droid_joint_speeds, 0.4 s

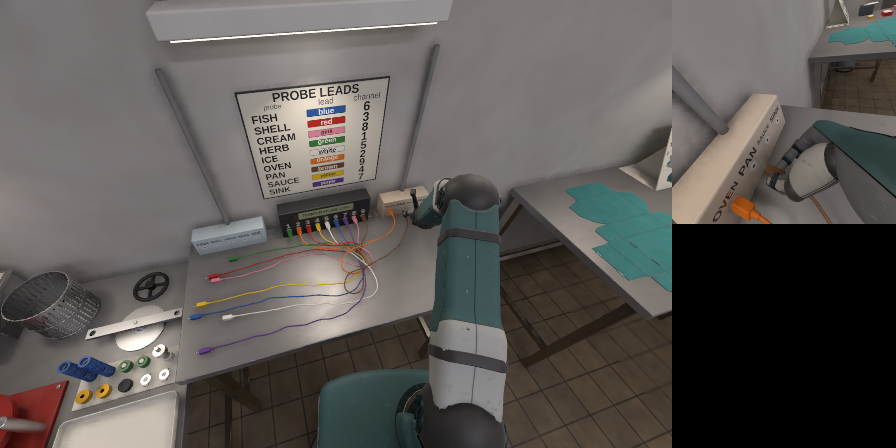R joints 12 59 88 -10 81, 755 -113 895, 59 48 -64, 32 -88 -36, 1, tips 19 36 124, 16 59 124, 6 45 62. Torso joints 710. Base. Head 0 48. Camera 19 172 1661, 67 -1 -74, -1 -100 0

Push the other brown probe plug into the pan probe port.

[0.00, 0.00, 0.00, 0.00, 0.00, 1.00, -0.005, -0.001, 0.000, 0.001, -0.003, -0.002, 0.000, 0.000, 0.000, 0.000, 0.000, 0.000, 0.000, 0.00, 0.00]
